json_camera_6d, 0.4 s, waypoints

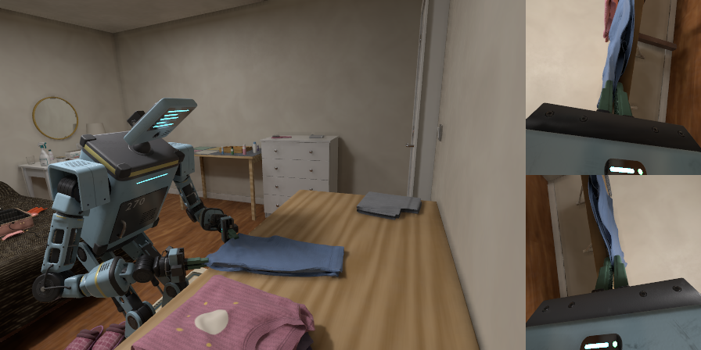R -207 315 1045, 98 -6 16, -2 -97 -24, 5. L -114 269 1227, 47 22 -86, 1 97 26, 5. Base. Camera 1333, -4 -97 -24
{"right": {"position": [-0.207, 0.315, 1.045], "rotation": [-0.173, -0.235, 0.957, -0.018, -0.970, -0.241], "gripper": 0.005}, "left": {"position": [-0.114, 0.269, 1.227], "rotation": [-0.885, 0.132, -0.447, 0.014, 0.966, 0.259], "gripper": 0.005}, "base": [0.000, 0.000, 0.000]}

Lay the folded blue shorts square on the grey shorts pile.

{"right": {"position": [-0.206, 0.312, 1.044], "rotation": [-0.173, -0.244, 0.954, -0.001, -0.969, -0.248], "gripper": 0.000}, "left": {"position": [-0.113, 0.266, 1.226], "rotation": [-0.885, 0.122, -0.449, -0.002, 0.964, 0.265], "gripper": 0.000}, "base": [0.000, 0.000, 0.000]}
